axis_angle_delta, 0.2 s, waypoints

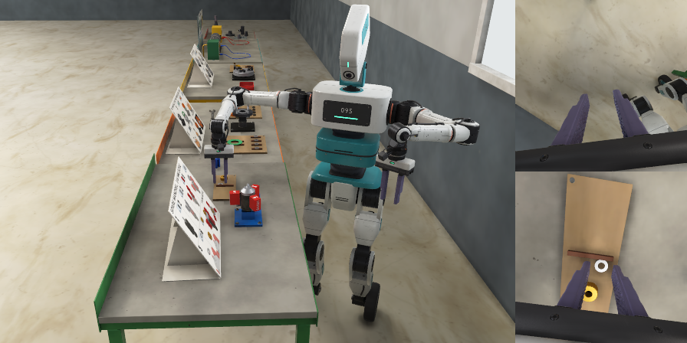R 335 -514 33, 0 0 -100, 39 -92 0, 38. L 459 240 148, 0 0 -100, -34 -94 0, 43. Base. Camera 2085 325 989, -85 -32 -43, -35 94 0

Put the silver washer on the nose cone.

right position: 0.0 0.0 -0.9; rotation: -0.05 -1.00 0.03 0.2
base: 0.0 0.0 0.0
